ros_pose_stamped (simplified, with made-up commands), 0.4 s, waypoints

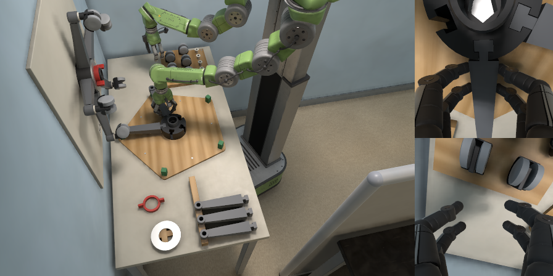R 342 -492 103, 0 0 -100, -1 100 0, 61, tips 19 -38 146, 18 39 146, -18 39 146, -18 -38 146. L 459 -159 40, 0 -1 -100, 100 -7 0, 35, tips 18 25 146, 18 -26 146, -18 -23 146, -18 25 146. Base. Camera 803 806 1259, -30 -48 -82, -86 52 1
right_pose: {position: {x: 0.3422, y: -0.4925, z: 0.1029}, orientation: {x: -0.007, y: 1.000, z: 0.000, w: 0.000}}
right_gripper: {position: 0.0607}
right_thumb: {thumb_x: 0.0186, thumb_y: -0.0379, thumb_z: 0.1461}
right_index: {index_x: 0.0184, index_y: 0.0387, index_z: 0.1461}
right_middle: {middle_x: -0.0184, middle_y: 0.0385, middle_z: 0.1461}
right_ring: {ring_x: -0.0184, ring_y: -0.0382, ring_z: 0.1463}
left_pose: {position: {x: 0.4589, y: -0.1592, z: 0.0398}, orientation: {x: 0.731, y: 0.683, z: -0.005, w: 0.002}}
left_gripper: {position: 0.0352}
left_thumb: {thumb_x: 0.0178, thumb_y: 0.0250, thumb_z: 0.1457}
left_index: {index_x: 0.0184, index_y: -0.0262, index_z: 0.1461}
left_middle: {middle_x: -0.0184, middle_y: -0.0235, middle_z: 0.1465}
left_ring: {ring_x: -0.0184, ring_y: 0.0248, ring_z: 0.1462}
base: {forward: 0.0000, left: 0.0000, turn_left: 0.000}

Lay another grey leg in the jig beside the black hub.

right_pose: {position: {x: 0.3425, y: -0.4927, z: 0.1024}, orientation: {x: -0.007, y: 1.000, z: 0.000, w: 0.000}}
right_gripper: {position: 0.0604}
right_thumb: {thumb_x: 0.0186, thumb_y: -0.0378, thumb_z: 0.1461}
right_index: {index_x: 0.0184, index_y: 0.0385, index_z: 0.1461}
right_middle: {middle_x: -0.0184, middle_y: 0.0383, middle_z: 0.1461}
right_ring: {ring_x: -0.0184, ring_y: -0.0380, ring_z: 0.1463}
left_pose: {position: {x: 0.4594, y: -0.1577, z: 0.0598}, orientation: {x: 0.731, y: 0.682, z: -0.005, w: 0.002}}
left_gripper: {position: 0.0409}
left_thumb: {thumb_x: 0.0178, thumb_y: 0.0288, thumb_z: 0.1460}
left_index: {index_x: 0.0184, index_y: -0.0285, index_z: 0.1462}
left_middle: {middle_x: -0.0184, middle_y: -0.0257, middle_z: 0.1467}
left_ring: {ring_x: -0.0184, ring_y: 0.0270, ring_z: 0.1465}
